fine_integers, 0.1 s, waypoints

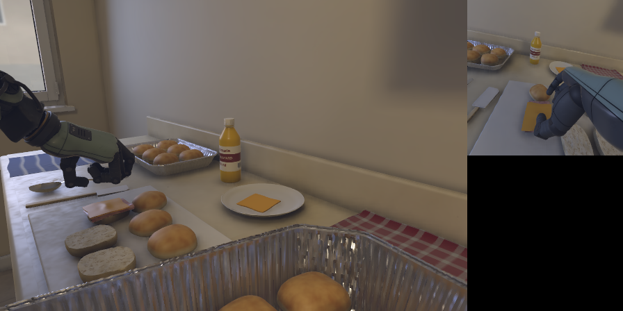R -13 741 97, -14 39 -91, 88 48 6, 33, tips 20 21 134, 21 93 136, 8 52 89, -13 48 80. Camera 366 140 320, -15 95 -26, 99 15 -2
-1274,74140,9717,-14070,-24059,-3811,3290,1997,2052,13383,2080,9282,13582,809,5223,8924,-1334,4849,7970

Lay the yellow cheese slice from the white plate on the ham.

-944,71057,15843,-13951,-24167,-3839,3793,1716,1715,13866,1983,9543,14008,810,5224,8935,-1336,4849,7980
